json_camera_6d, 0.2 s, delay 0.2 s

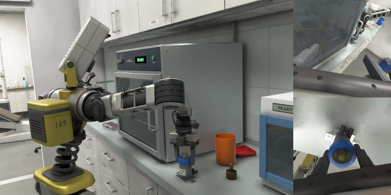R 159 262 1076, 6 99 15, 86 3 -51, 57. L -221 -5 1417, 86 34 -39, -45 11 -89, 110. Base. Camera 499, -6 -99 -15
{"right": {"position": [0.159, 0.262, 1.076], "rotation": [0.507, -0.154, 0.848, 0.860, 0.025, -0.510], "gripper": 0.057}, "left": {"position": [-0.221, -0.005, 1.417], "rotation": [0.258, -0.934, -0.247, -0.448, 0.111, -0.887], "gripper": 0.110}, "base": [0.000, 0.000, 0.000]}

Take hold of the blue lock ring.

{"right": {"position": [0.159, 0.263, 1.076], "rotation": [0.909, -0.112, 0.400, 0.412, 0.110, -0.905], "gripper": 0.047}, "left": {"position": [-0.221, -0.005, 1.417], "rotation": [0.258, -0.934, -0.246, -0.448, 0.111, -0.887], "gripper": 0.110}, "base": [0.000, 0.000, 0.000]}
